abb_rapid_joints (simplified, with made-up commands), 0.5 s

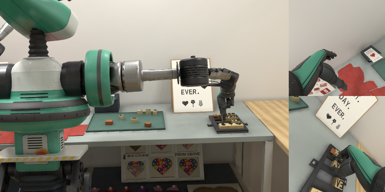R joints 73 97 -78 70 117 -44 -39, 434 -687 36, -2 -8 -100, 100 0 -2, 11, tips 16 29 124, 16 65 126, 7 45 63, -10 43 56, -22 42 51. L joints 115 15 -55 73 58 -108 46, 587 51 401, 0 0 -100, -100 0 0, 96, tips 15 12 123, 21 -106 124, 4 -106 125, -13 -107 122, -28 -104 102. Torso joints 186. Base. Camera -1196 -367 551, 97 2 -25, 1 -100 -4
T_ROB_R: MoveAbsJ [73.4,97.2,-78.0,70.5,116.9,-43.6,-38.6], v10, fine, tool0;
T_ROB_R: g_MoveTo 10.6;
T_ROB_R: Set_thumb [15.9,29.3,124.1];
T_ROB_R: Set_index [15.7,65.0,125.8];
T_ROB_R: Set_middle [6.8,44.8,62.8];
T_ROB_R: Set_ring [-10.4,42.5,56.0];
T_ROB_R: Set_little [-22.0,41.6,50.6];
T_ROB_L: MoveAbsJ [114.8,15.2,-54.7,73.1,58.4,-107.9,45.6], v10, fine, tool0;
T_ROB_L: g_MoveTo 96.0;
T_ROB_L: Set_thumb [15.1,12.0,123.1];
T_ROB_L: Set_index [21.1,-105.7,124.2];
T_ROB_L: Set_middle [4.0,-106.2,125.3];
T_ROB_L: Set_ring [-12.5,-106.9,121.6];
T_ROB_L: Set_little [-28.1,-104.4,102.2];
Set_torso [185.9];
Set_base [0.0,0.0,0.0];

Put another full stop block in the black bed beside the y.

T_ROB_R: MoveAbsJ [73.4,97.1,-78.0,70.4,117.0,-43.5,-38.8], v10, fine, tool0;
T_ROB_R: g_MoveTo 14.2;
T_ROB_R: Set_thumb [15.7,26.7,124.4];
T_ROB_R: Set_index [15.4,66.9,125.9];
T_ROB_R: Set_middle [6.8,44.8,62.7];
T_ROB_R: Set_ring [-10.6,42.8,55.9];
T_ROB_R: Set_little [-21.6,41.6,50.5];
Set_base [0.1,0.0,0.0];
